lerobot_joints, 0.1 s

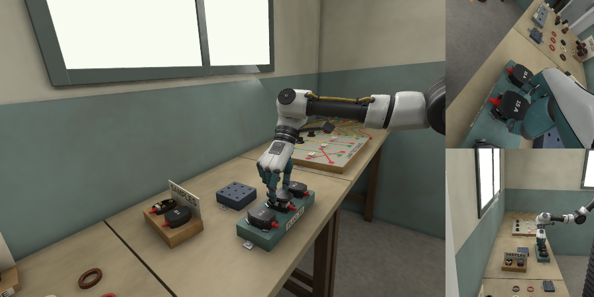R joints 29 13 68 48 -89 -77, 509 -239 75, 0 0 -100, 27 96 0, 27, tips 15 18 124, 15 75 125, 6 45 63, -10 42 56, -22 41 51. Torso joints 455. Base. Camera 374 273 375, 48 -83 -30, -88 -47 -9
{"j1.pos": 28.9, "j2.pos": 13.4, "j3.pos": 67.5, "j4.pos": 48.2, "j5.pos": -89.3, "j6.pos": -77.4, "grip.pos": 28, "thumb_x.pos": 15.0, "thumb_y.pos": 17.7, "thumb_z.pos": 124.1, "index_x.pos": 15.0, "index_y.pos": 74.7, "index_z.pos": 125.4, "middle_x.pos": 6.2, "middle_y.pos": 44.5, "middle_z.pos": 62.7, "ring_x.pos": -9.9, "ring_y.pos": 42.2, "ring_z.pos": 56.2, "little_x.pos": -21.6, "little_y.pos": 41.1, "little_z.pos": 51.0, "t1.pos": 455.3, "forward.pos": 0.0, "left.pos": 0.0, "turn_left.pos": 0.0}

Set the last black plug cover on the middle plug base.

{"j1.pos": 29.0, "j2.pos": 13.4, "j3.pos": 66.7, "j4.pos": 48.2, "j5.pos": -88.7, "j6.pos": -77.9, "grip.pos": 12, "thumb_x.pos": 16.3, "thumb_y.pos": 39.5, "thumb_z.pos": 119.2, "index_x.pos": 17.9, "index_y.pos": 51.8, "index_z.pos": 119.4, "middle_x.pos": 6.2, "middle_y.pos": 44.6, "middle_z.pos": 62.7, "ring_x.pos": -10.0, "ring_y.pos": 42.5, "ring_z.pos": 56.2, "little_x.pos": -20.9, "little_y.pos": 40.2, "little_z.pos": 51.5, "t1.pos": 455.3, "forward.pos": 0.1, "left.pos": -0.3, "turn_left.pos": 0.0}
